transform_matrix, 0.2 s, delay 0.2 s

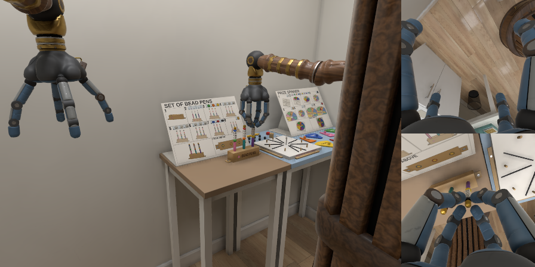R 606 -160 963, 0 0 -100, -85 -53 1, 20, tips 0 -20 179, 20 0 179, 0 20 179, -20 0 179. L 419 572 1090, 0 0 -100, 26 -97 0, 195, tips 0 110 179, 110 0 179, 0 -110 179, -110 0 179. Base. Camera -261 470 1225, 89 -37 -28, -39 -92 -2
right matrix: 0.532 -0.847 -0.004 0.606 -0.847 -0.532 -0.004 -0.160 0.001 0.006 -1.000 0.963; gripper: 0.020; thumb: 0.000 -0.020 0.179; index: 0.020 0.000 0.179; middle: 0.000 0.020 0.179; ring: -0.020 0.000 0.179
left matrix: 0.965 0.262 -0.002 0.419 0.262 -0.965 0.000 0.572 -0.002 -0.001 -1.000 1.090; gripper: 0.195; thumb: 0.000 0.110 0.179; index: 0.110 0.000 0.179; middle: 0.000 -0.110 0.179; ring: -0.110 0.000 0.179
base: 0.000 0.000 0.000

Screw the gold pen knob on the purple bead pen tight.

right matrix: 0.967 -0.256 -0.001 0.606 -0.256 -0.967 -0.008 -0.160 0.001 0.008 -1.000 0.963; gripper: 0.021; thumb: 0.000 -0.021 0.180
left matrix: 0.965 0.262 -0.003 0.419 0.262 -0.965 0.001 0.572 -0.003 -0.001 -1.000 1.090
